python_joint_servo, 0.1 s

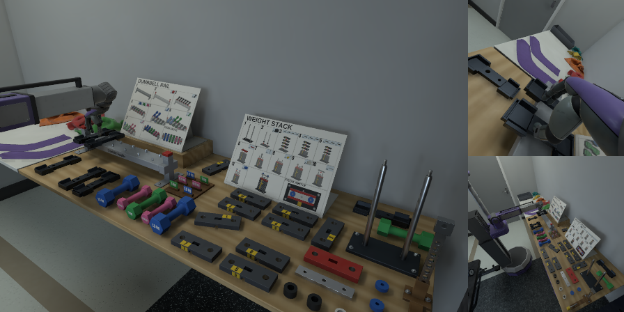R joints -3 88 216 37 -83 -85, 742 153 132, 0 1 -100, 10 100 1, 48, tips 15 16 122, 23 79 123, 7 79 123, -8 31 77, -18 32 69. Torso joints 621. Base. Camera -146 -1029 630, 81 42 -41, 47 -88 2
arm.servo_j([-0.055, 1.530, 0.216, 0.650, -1.444, -1.477])
arm.gripper.move(0.048)
arm.move_thumb(0.015, 0.016, 0.122)
arm.move_index(0.023, 0.079, 0.123)
arm.move_middle(0.007, 0.079, 0.123)
arm.move_ring(-0.008, 0.031, 0.077)
arm.move_little(-0.018, 0.032, 0.069)
torso.move(0.621)
base.move(0.000, 0.000, 0.000)

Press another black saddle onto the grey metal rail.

arm.servo_j([-0.101, 1.533, 0.167, 0.648, -1.422, -1.437])
arm.gripper.move(0.049)
arm.move_index(0.023, 0.079, 0.122)
arm.move_little(-0.018, 0.032, 0.070)
